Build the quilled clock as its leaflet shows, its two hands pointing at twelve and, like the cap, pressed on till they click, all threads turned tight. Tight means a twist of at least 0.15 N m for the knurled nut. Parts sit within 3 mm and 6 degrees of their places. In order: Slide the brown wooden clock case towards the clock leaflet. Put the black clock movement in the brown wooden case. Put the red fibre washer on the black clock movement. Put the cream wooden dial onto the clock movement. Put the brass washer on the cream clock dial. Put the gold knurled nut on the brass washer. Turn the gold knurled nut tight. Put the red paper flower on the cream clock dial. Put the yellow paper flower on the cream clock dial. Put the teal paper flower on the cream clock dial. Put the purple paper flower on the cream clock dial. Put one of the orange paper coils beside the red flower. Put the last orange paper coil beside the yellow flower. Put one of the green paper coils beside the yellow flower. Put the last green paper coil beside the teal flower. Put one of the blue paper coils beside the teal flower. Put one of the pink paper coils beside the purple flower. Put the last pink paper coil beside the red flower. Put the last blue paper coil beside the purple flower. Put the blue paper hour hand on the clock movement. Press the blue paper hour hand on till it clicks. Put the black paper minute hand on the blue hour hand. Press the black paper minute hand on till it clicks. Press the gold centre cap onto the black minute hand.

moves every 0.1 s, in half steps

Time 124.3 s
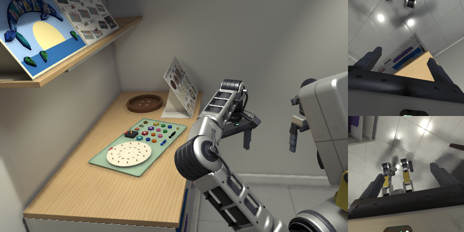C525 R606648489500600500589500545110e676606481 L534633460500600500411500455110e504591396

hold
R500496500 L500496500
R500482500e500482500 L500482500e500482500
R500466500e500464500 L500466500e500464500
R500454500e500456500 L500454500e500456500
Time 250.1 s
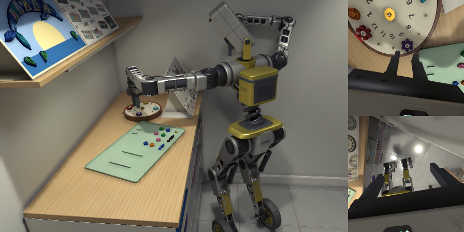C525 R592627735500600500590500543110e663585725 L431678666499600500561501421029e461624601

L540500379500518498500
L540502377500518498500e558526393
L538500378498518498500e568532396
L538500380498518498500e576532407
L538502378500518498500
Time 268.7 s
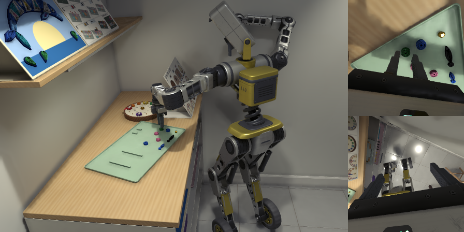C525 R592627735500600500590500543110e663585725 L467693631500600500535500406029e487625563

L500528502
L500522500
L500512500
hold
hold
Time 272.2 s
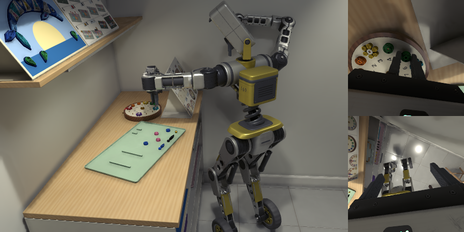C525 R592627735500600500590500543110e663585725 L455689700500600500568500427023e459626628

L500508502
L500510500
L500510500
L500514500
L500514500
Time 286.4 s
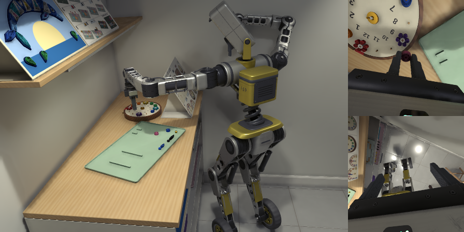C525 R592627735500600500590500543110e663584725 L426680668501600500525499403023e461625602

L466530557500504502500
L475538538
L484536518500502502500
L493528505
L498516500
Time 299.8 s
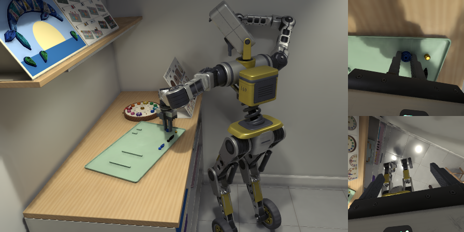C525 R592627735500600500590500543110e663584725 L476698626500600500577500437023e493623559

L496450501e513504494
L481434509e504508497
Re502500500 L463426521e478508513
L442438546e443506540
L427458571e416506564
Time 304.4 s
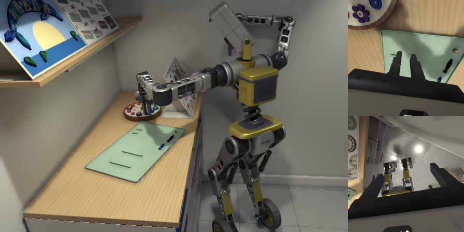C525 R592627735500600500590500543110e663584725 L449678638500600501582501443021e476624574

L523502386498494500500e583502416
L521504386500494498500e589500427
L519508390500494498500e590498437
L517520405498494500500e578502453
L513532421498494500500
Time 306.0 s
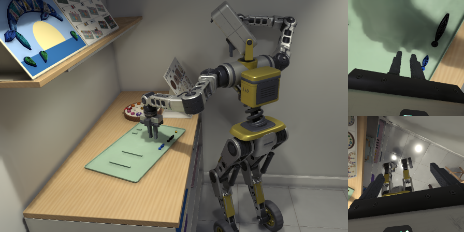C525 R594628729500600500590500543110e664585721 L459692595500600500587500450021e509625547

B456500506
B461500505
B476500504
hold
hold
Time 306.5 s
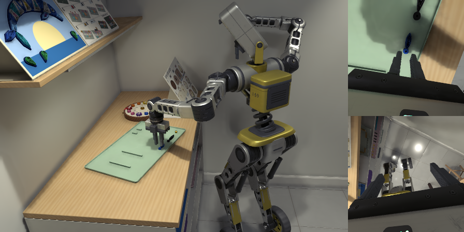C525 R599627716500600500590500544110e670584707 L466692580500600500588500452021e518625531

L498500502
hold
hold
hold
L502516498
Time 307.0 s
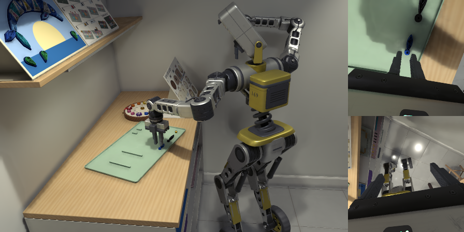C525 R599627717500600500590500544110e670585708 L465692581500600500588500452021e517625532

L505530495500502500500
L504532496
L500524498
L500512500
L500504500
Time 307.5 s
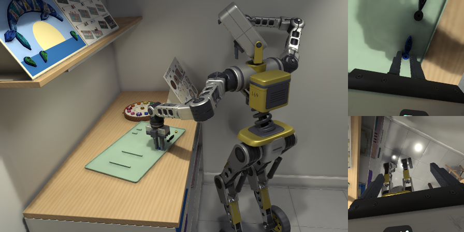C525 R599627716500600500590500544110e670585708 L466699580500600500587500451021e517625532

hold
L500500500500500500479
hold
hold
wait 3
L500476500500498500500e506500497
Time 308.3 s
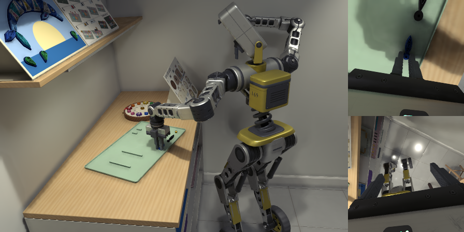C525 R599627716500600500590500544110e670585708 L466698580500600500587500452014e517625532

L498450504500494500500e506496497
L496432521500478500500e490492501
L489424542500462500500e469492510
L480438571500454498500e435496526
Re500500498 L474460600500448498500e409496545
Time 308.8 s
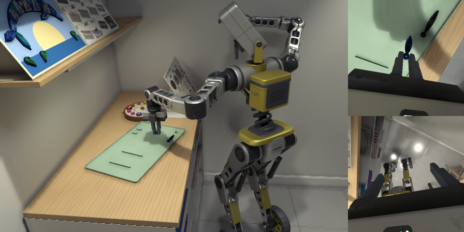C525 R599627716500600500590500544110e670584708 L463681592500600500598500480014e511624534

L469480614500446500500e398498560
L469494616500446502500e402502572
L467498617500446502500e407504582
L467500617500446500500
L469500616502446500500
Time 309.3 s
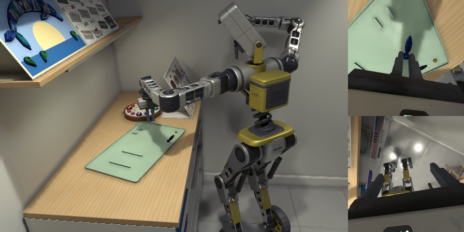C525 R599627716500600500590500544110e670584707 L454679624501600499595500531014e484624556

L469502616502446502500
L467500617500446502500
L467500617500446502500
L467502617500446502500
L467500617500446502500
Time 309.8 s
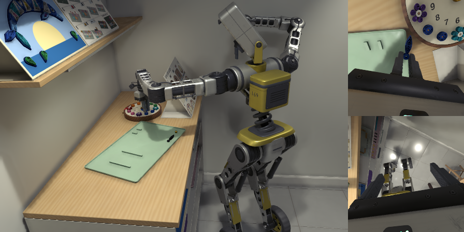C525 R599627716500600500590500544110e670584707 L445679657501600499567500574014e469625586

L469500614500446502500e486498616
L469500612500448502500e496494617
L470500602502452502500
L472502590500458502500
L477506575500464502500
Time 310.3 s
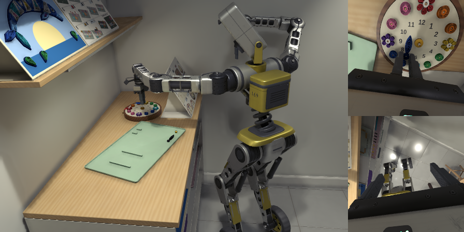C525 R599627716500600500590500544110e670584707 L438679685501600499528500596014e469625618

L481510559500472504500
L486514536500482504500
L492518517500490502500
L495514505
hold
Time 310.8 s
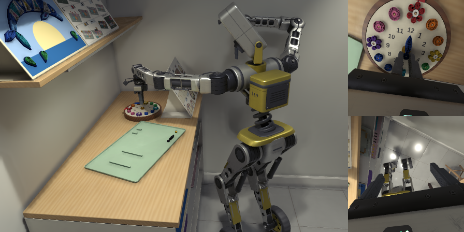C525 R599627716500600500590500544110e670584707 L435683692500600499516501599014e473627631

hold
hold
L498500500502502500500
hold
L500506500
L500512500
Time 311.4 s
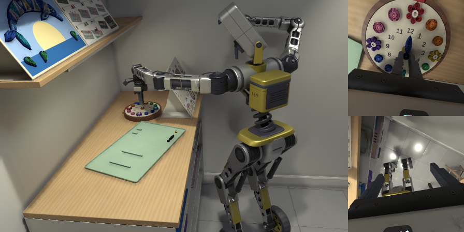C525 R599627716500600500590500544110e670584707 L435683692500600500517500599014e473627630

L500516500
L500518500
L500518500
L500518500
L500518500500502500500
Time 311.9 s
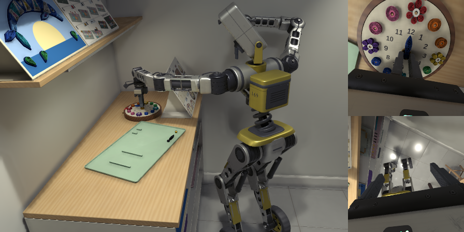C525 R599627716500600500590500544110e670584707 L435688692500600500517500598014e473629631

L498520500
L498518500
L498520500
hold
hold
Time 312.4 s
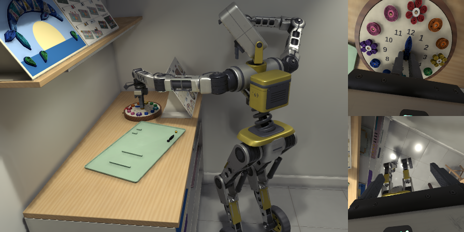C525 R599627716500600500590500544110e670584707 L435689692500600501518499598014e474630631

hold
L498518498
L498520498
hold
hold
hold
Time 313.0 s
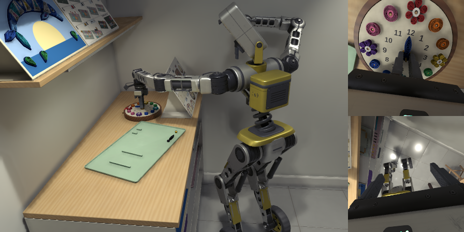C525 R599627716500600500590500544110e670584707 L435690692500600501518499598014e473630631

L500508498
L500500498498500498510
L500500498498500498506
L500500500500498500500
hold
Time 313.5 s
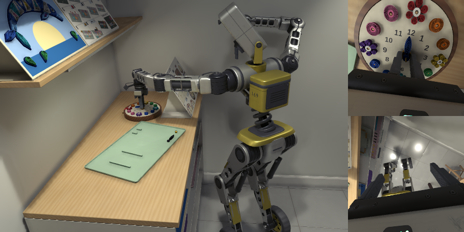C525 R599627716500600500590500544110e670584707 L435690692500600500518500598020e474630631

hold
hold
L500484500
L500472500500500500489
L500480500
hold
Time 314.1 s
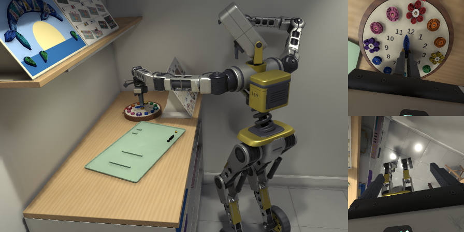C525 R599627716500600500590500544110e670584707 L435686692500600500517500598007e473628631

L500500500
hold
hold
L500504500
L500510500
L500514500
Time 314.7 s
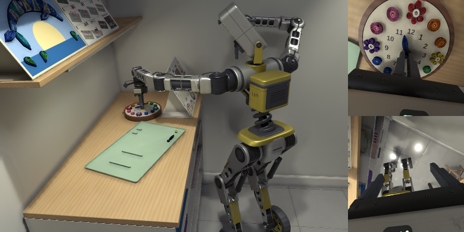C525 R599627716500600500590500544110e670584707 L435687692500600500517500598007e473629631

L500514500
L500518500
L500520500
hold
hold
L500512500
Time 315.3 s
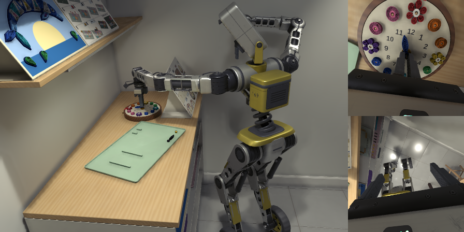C525 R599627716500600500590500544110e670584707 L435687692500600501517499598008e473629631

L500504500
L500500500
L500496500500500500513
L500494500
hold
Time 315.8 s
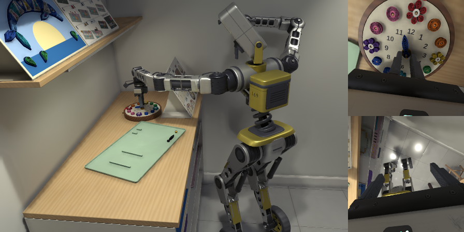C525 R599627716500600500590500544110e670584707 L435687692500600500517500598020e473629631

hold
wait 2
L500506502
L500512502
L500512502
L500510500
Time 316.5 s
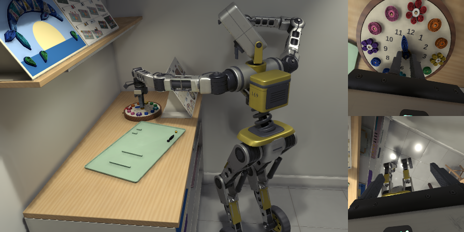C525 R599627716500600500590500544110e670584707 L435688692500600500517500598021e473629631

hold
hold
L500500500500500500479
hold
hold
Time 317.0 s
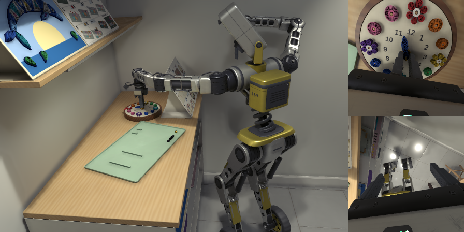C525 R599627716500600500590500544110e670584707 L435689692500600500517500598013e473630631

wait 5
L500500502
hold
hold
L498500502500514500500
L498500502500524500500
L500500502502516500500
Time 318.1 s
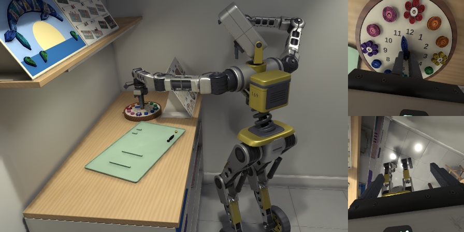C525 R599627716500600500590500544110e670584707 L435689692500600500526500597013e474630632

hold
L500500500500502500500
hold
L500500500500504500500
L500500500500514500500
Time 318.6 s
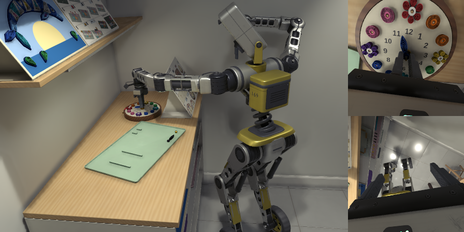C525 R599627716500600500590500544110e670584707 L435689692500600500528500596013e474630631

L500500502500522500500
L500500502500518500500
hold
hold
L498500500500488500510
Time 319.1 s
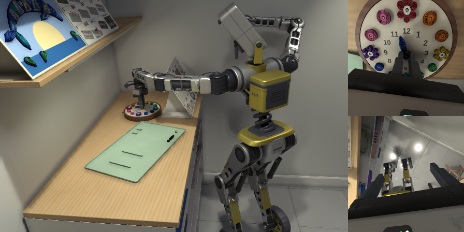C525 R599627716500600500590500544110e670584707 L435689692500600500538500592014e474630632

L498500500500474500503
L498500500500464500500
L500500500500464500500
L500502500500476500500
L500502500
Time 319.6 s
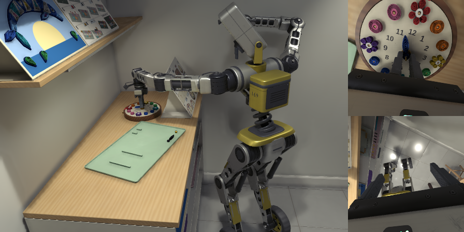C525 R599627716500600500590500544110e670584707 L435689692500600500512500599017e474630632

hold
hold
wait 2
L500506500
L498510502500500500483
hold
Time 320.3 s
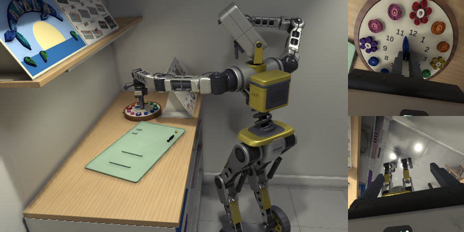C525 R599627716500600500590500544110e670584707 L435690692501600500512500599014e474630632

hold
hold
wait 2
L498506502500500504500
L498508502501500508500
L498508502503500512500
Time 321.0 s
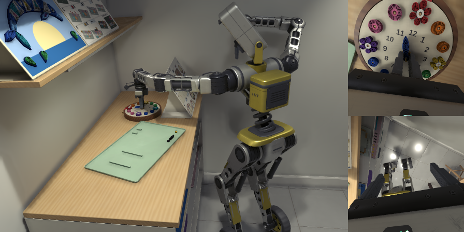C525 R599627716500600500590500544110e670584707 L435690692497600500512500599014e474630631

L498508502502500514500
L498508502502500514500
L496508502502500516500
L496510500502500516500
L498510500502500518500
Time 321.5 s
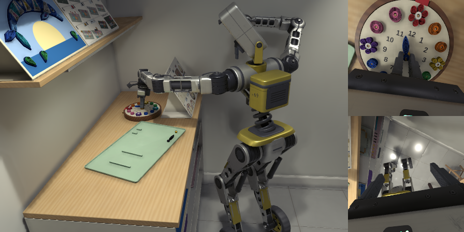C525 R599627716500600500590500544110e670584707 L435690693483598502512500599013e471630626

L496510500502500518500
L498512500502500516500
L498512502501500510500
hold
hold
L498506500
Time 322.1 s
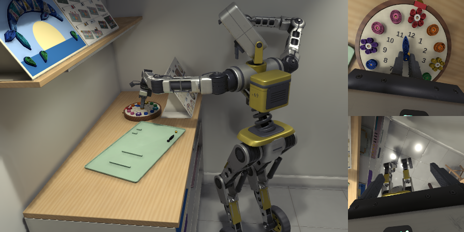C525 R599627716500600500590500544110e670584707 L435689693473596503511500599013e470629622

L498502500500502498500
L500500502499502488500
L500500502497500478500
L500500502497500476500
L500500502497500476500
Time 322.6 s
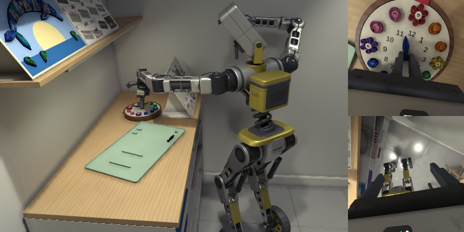C525 R599627716500600500590500544110e670584707 L435689693489599501512500599013e472629626

L500500502497500478500
L500500502498500482500
L500500502499500490500
hold
hold
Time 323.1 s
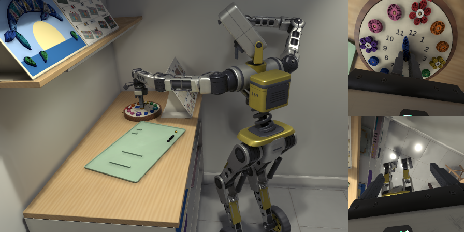C525 R599627716500600500590500544110e670584707 L435689693500600500512500599013e474630632

L500498502500508500500
L500498502500516500500
L500496502502524502500
L500494502502530502500
L498492500500528500500
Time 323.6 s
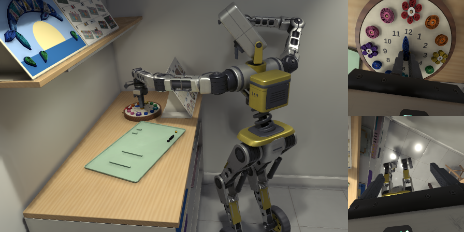C525 R599627716500600500590500544110e670584707 L435689693500600500531500595013e474630632

L500492500500522500500
L500496502500512500500
L498498500500504500500
L500500500
hold
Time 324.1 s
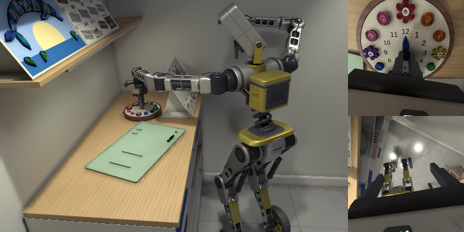C525 R599627716500600500590500544110e670584707 L435688693500600500539500592013e474629632

hold
L500500498500502500500
L500502498500506500500
L500504498
L500508498
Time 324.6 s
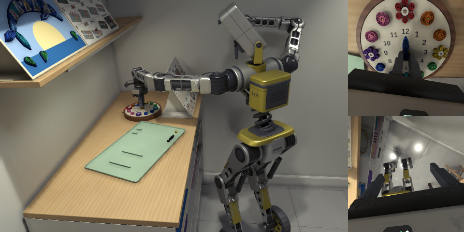C525 R599627716500600500590500544110e670584707 L435688693500600500541500591013e474629632

L500510500
L500510500
L500508500
hold
L500504500
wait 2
L500502500
hold
L500500500
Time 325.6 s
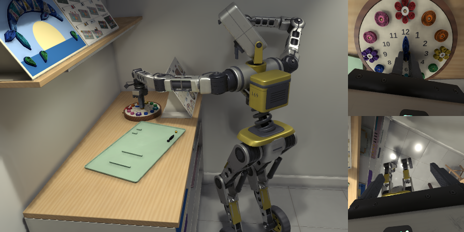C525 R599627716500600500590500544110e670584707 L435690693500600500541500591013e474630632

L500500500500500500510
L500500500500500500508
hold
hold
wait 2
L500490500
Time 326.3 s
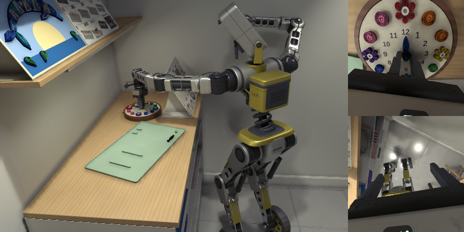C525 R599627716500600500590500544110e670584707 L435689692500600500541500591021e474630632

L500480500
L500482498
L500490500
hold
L500498500
hold
